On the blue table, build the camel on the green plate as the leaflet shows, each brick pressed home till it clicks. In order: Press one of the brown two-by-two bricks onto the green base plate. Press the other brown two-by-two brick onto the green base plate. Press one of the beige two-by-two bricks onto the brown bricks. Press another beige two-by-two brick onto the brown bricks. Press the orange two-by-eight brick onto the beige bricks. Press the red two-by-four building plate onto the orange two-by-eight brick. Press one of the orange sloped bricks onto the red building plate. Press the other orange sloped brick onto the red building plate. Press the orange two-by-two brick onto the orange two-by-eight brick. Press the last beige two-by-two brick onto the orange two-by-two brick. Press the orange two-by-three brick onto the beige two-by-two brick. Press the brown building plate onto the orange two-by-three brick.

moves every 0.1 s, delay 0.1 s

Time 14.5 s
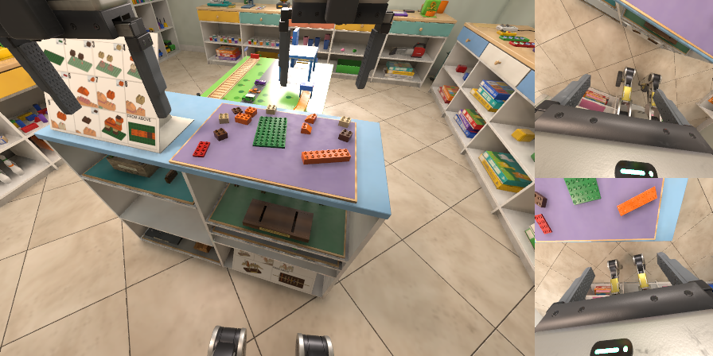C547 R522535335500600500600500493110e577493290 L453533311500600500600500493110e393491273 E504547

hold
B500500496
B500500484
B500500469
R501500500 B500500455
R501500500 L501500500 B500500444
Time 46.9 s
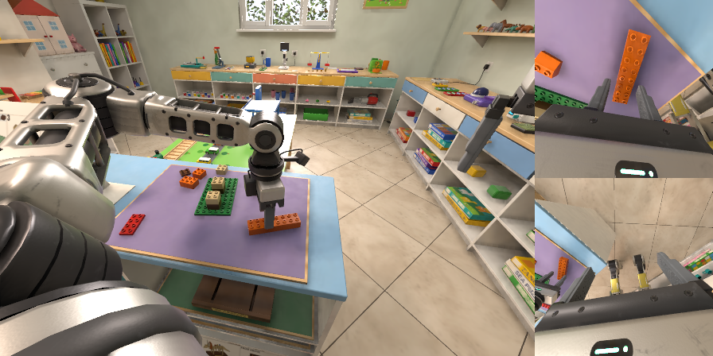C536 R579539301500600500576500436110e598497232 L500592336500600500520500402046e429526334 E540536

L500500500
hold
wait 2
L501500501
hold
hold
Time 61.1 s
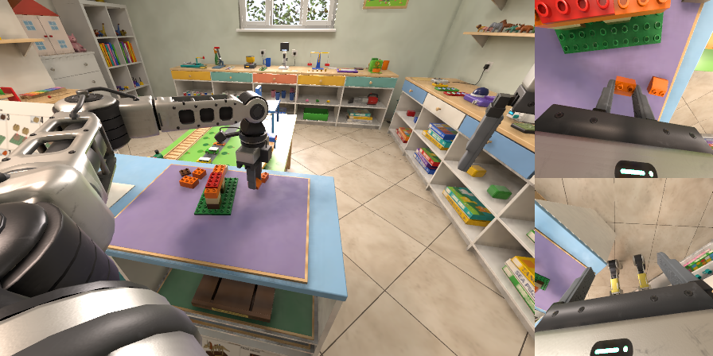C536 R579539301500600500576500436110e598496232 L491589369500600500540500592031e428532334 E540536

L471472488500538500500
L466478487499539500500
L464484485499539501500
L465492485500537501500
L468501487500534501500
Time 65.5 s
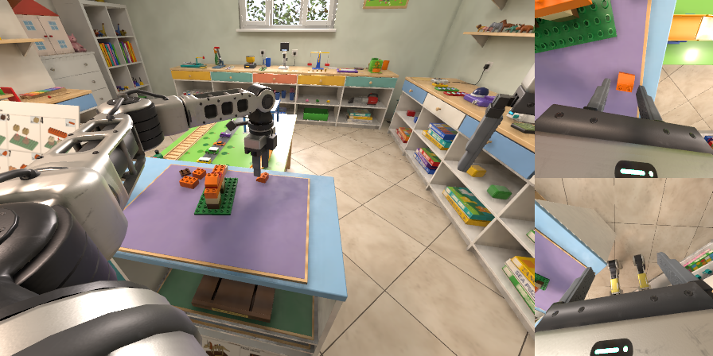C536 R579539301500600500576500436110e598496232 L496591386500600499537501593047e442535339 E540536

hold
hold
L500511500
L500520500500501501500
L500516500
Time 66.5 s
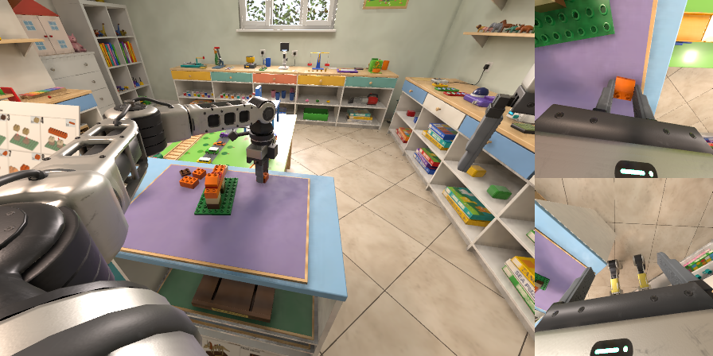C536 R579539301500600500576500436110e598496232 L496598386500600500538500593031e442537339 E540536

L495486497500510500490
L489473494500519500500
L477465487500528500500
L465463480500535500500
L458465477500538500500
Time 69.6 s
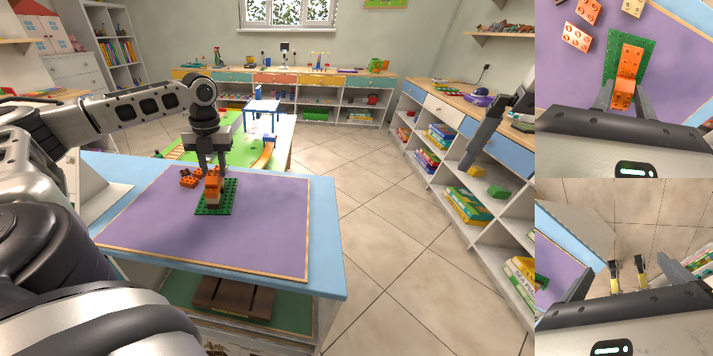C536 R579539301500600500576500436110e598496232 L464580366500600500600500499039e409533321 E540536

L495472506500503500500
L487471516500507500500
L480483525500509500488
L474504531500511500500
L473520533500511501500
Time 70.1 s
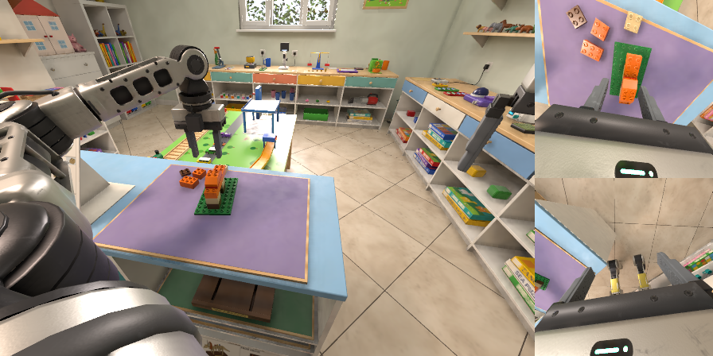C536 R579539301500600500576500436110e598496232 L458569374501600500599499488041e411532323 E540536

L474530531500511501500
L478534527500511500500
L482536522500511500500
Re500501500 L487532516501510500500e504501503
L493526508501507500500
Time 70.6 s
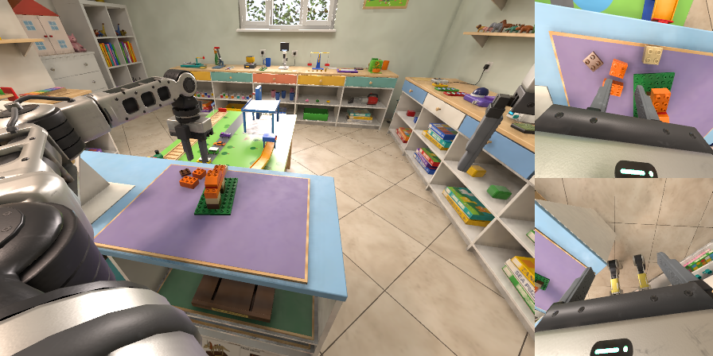C536 R579539301500600500576500436110e598497232 L445586389500600499595499468041e414534325 E540536

L498515503501504500500
L499507501
hold
hold
hold
L500511500
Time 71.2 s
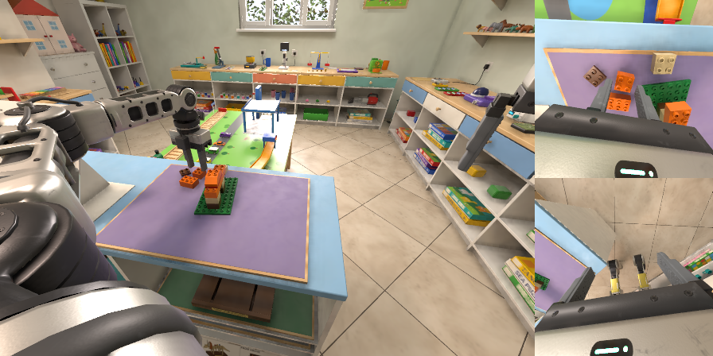C536 R579538301500600500576500436110e598496232 L444591391500600500593500463041e414534325 E540536

L500521500500501500500
L500517500
L500507500
hold
hold
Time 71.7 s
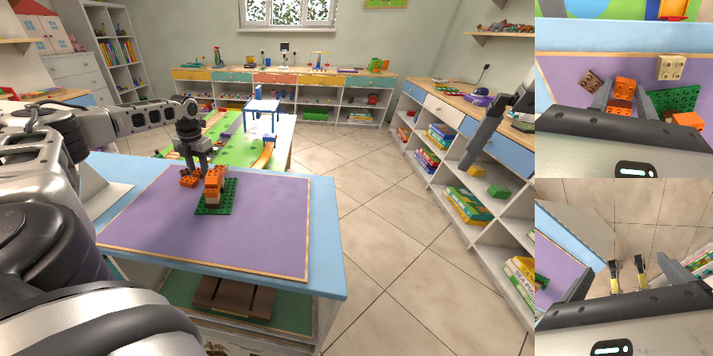C536 R579538301500600500576500436110e598497232 L444598391500600500592500462041e414535326 E540536

L500500500500500500460
hold
hold
hold
L500498499500499500500
L501487499500497500500
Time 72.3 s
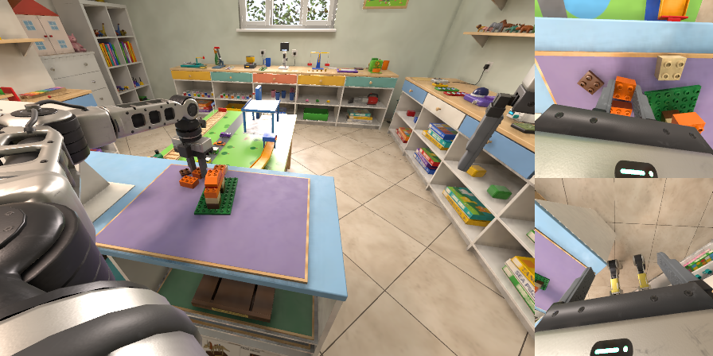C536 R579539301500600500576500436110e598496232 L444598391500600500593500462031e414535325 E540536

L502475499500494500500
L508465495500491500500
L516461490500489501500
L525464485500488501500
L531472481500488500500
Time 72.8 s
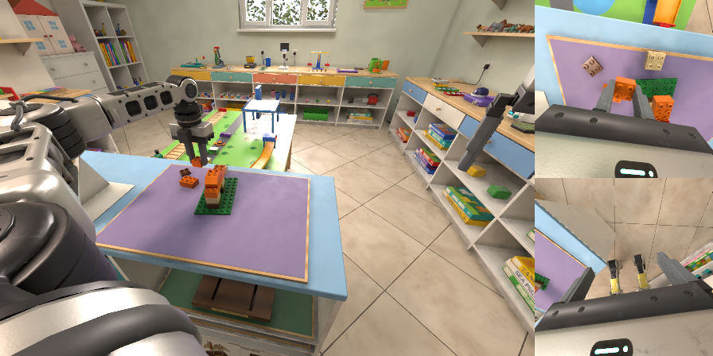C536 R579538301500600500576500436110e598497232 L448583388500600500597500475031e413533325 E540536

L534485479499488500500
L532497480499488500500
L521507487500491499500
L509513495500494499500
L502510499
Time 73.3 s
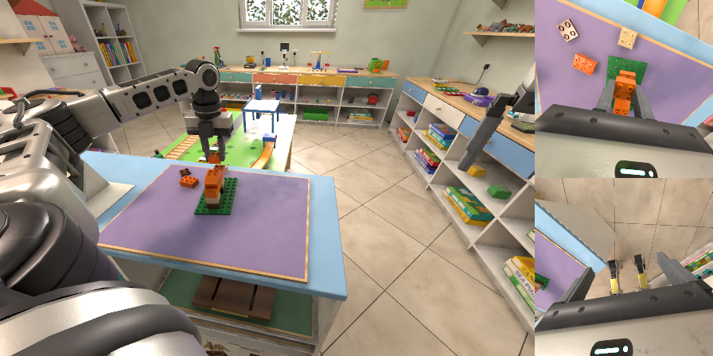C536 R579539301500600500576500436110e598496232 L464578378500600500600500497031e415533326 E540536

L501503500500499500500
hold
L500500500
hold
L500502500
L501506500500499500500
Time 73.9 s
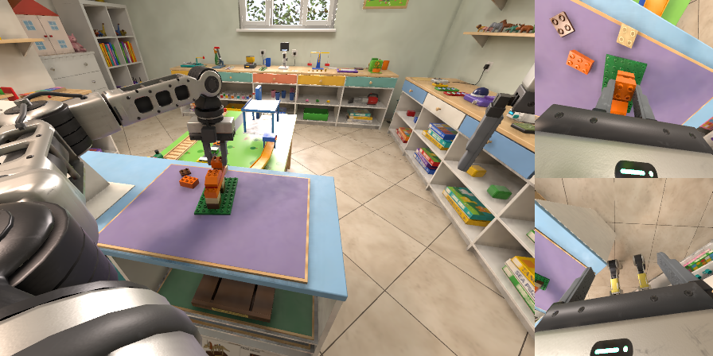C536 R579539301500600500576500436110e598496232 L464579378500600500600500499031e415533326 E540536

L500512500
L500515500
L500508500
L499502500
L499501500
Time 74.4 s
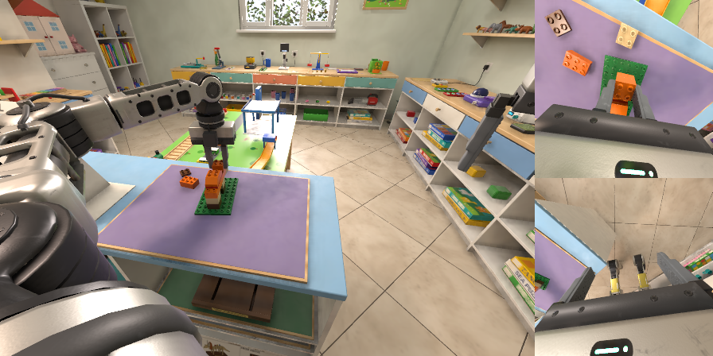C536 R579539301500600500576500436110e598497232 L465582378500600501600500500031e415533326 E540536

hold
hold
L500501500499500500510
L500501500499500500505
L500501500500500500500
hold
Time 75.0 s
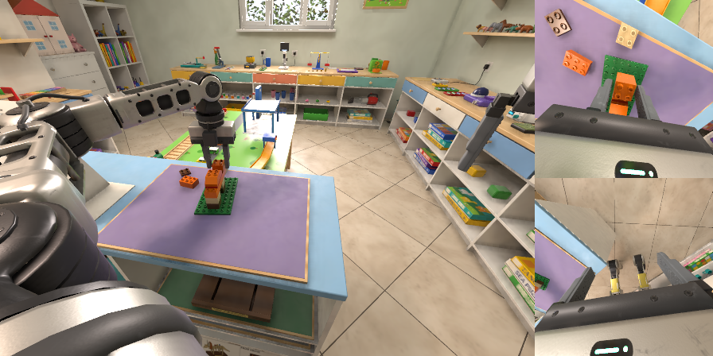C536 R579538301500600500576500436110e598496232 L465582378500600500600500500036e415533326 E540536

L500493500500500500516
L500480500
Re500500500 L499474508500502500500e506492504
L496476522500504500500
L495492532500504500494
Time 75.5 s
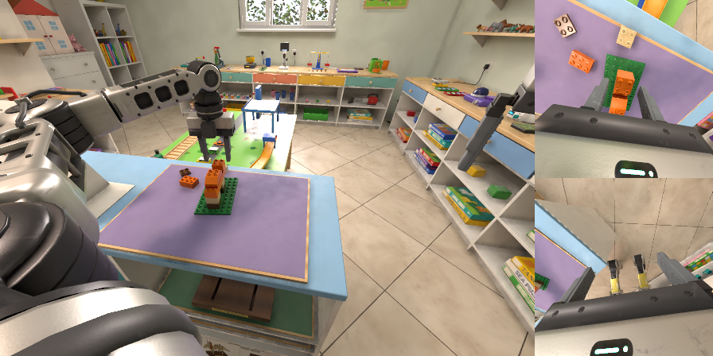C536 R579538301500600500576500436110e598496232 L464574381500600500600500498052e418531329 E540536

L495516534500505500500
L495532530500505500500
L496539521501505500500
L498536512501505501500
L499527505501504501500
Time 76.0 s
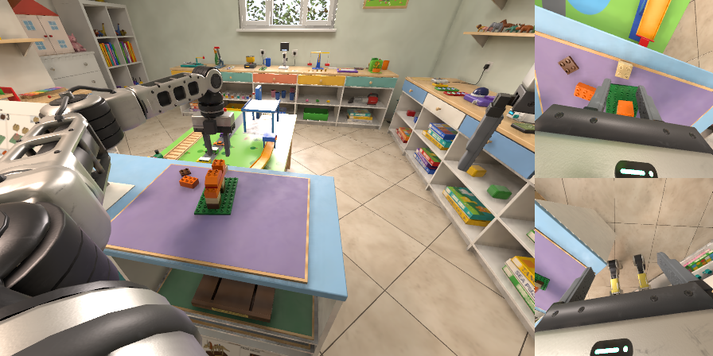C536 R579538301500600500576500436110e598496232 L462586396500600500599500488046e427534333 E540536

L500517502
hold
hold
hold
hold
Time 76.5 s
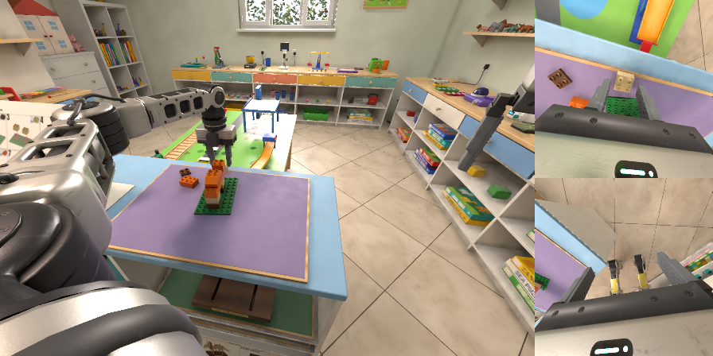C536 R579538301500600500576500436110e598496232 L462592397500600500599500486046e427535334 E540536

L500511500500501500500
L500520500
L499516500
L500507500
hold
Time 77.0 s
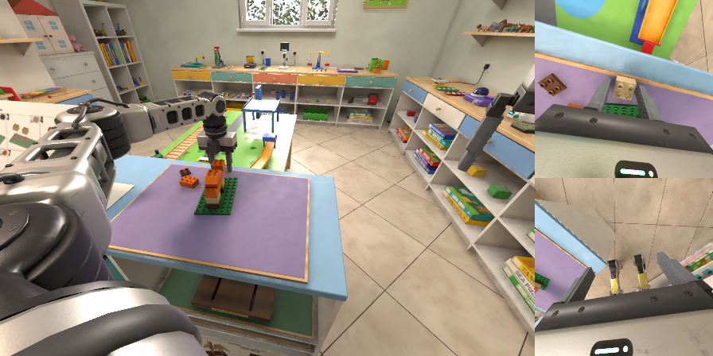C536 R579538301500600500576500436110e598496232 L461598397500600500599500485046e427537334 E540536

hold
L500500500500500499460
L500500500500500499460
L500500500500500500463
hold
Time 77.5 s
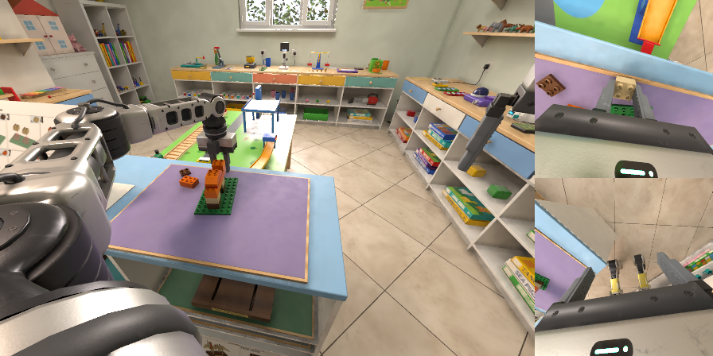C536 R579538301500600500576500436110e598496232 L462598397500600500599500485031e427537333 E540536

L500497500
L500486500
L500473499
Re500500500 L500460495500498500500e496487498
L501453489500496500500e493486497
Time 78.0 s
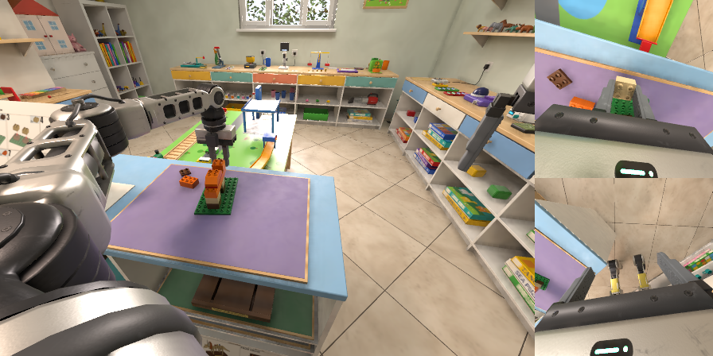C536 R579538301500600500576500436110e598496232 L462589396500600500599500485031e426535333 E540536

L503453479499495500500e489489494
L504460471499494500500e486493492
L505477466499494500500e482496488
L505495466499495500500
L504509478499496500500
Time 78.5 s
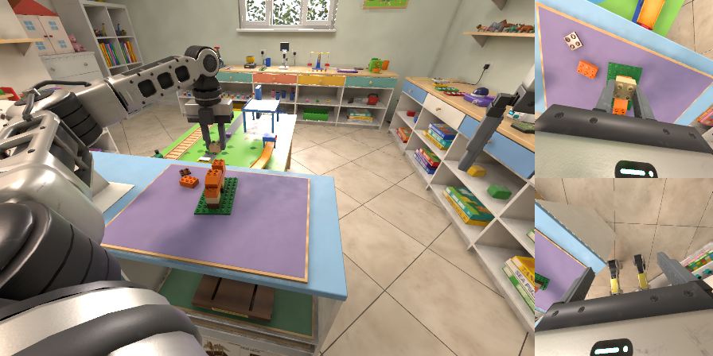C536 R579538301500600500576500436110e598496232 L464570382500600501600500495031e419530329 E540536

L502516491499497500500
L500512498
hold
L500501500
hold
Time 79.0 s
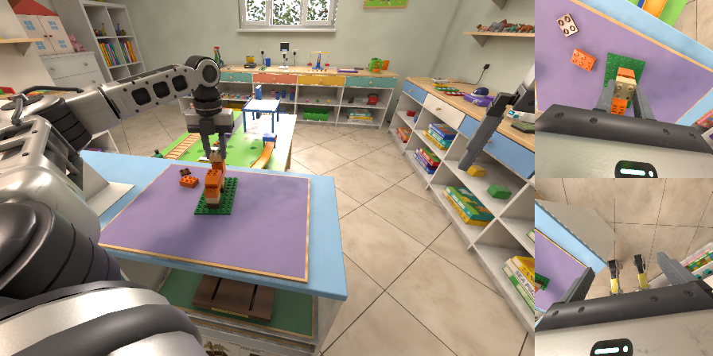C536 R579538301500600500576500436110e598496232 L464574378500600500600500499031e415531327 E540536

hold
L500502500
L501505500
L500512500
L500515500
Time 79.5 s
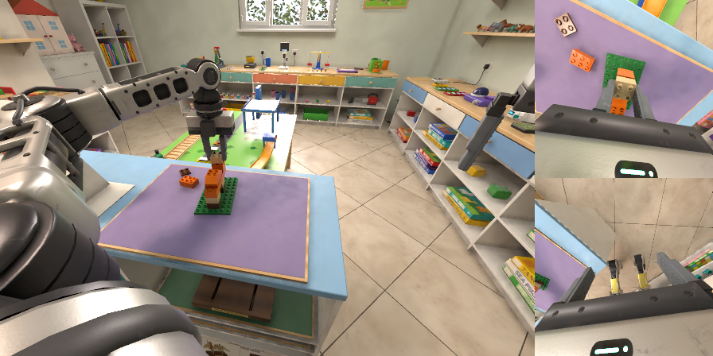C536 R579538301500600500576500436110e598496232 L465577378500600500600500499031e415531327 E540536

L499508500
L499502500
L499501499
hold
L500501500
L500501500
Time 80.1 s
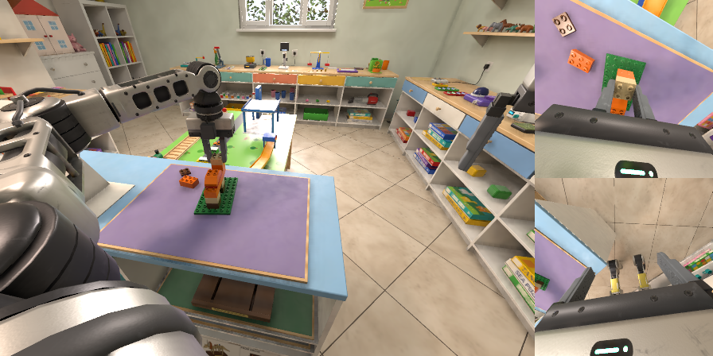C536 R579538301500600500576500436110e598496232 L464577378500600500600500499031e415532326 E540536

L500501500500500500510
L500501500500500500505
hold
hold
hold
